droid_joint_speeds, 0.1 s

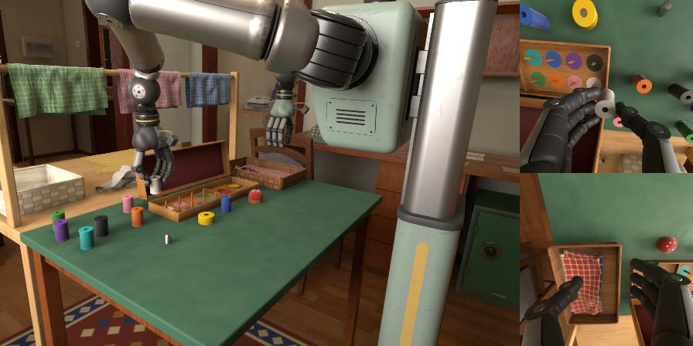R joints 124 56 -122 132 -76 12 73, 401 -268 170, -1 1 -100, 1 100 1, 69, tips 0 -44 145, 23 43 146, 0 43 147, -23 43 146. L joints 106 34 -117 97 -66 13 57, 556 180 110, 1 -8 -100, 9 99 -8, 24, tips 0 20 145, 23 -18 146, 0 -22 147, -23 -16 146. Torso joints 715. Base. Camera -148 809 389, 49 -83 -27, -85 -52 4

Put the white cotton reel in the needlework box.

[0.00, 0.00, 0.00, 0.01, 0.00, 0.00, 0.01, 0.45, 0.000, 0.000, 0.000, 0.000, 0.000, 0.000, 0.000, 0.000, 0.000, 0.000, 0.000, 0.000, -0.11, -0.17, 0.06, -0.04, 0.03, -0.07, 0.14, 0.93, 0.000, -0.027, 0.000, 0.000, 0.016, 0.002, 0.000, 0.017, -0.002, 0.000, 0.013, 0.000, 0.001, 0.000, 0.000, 0.00]
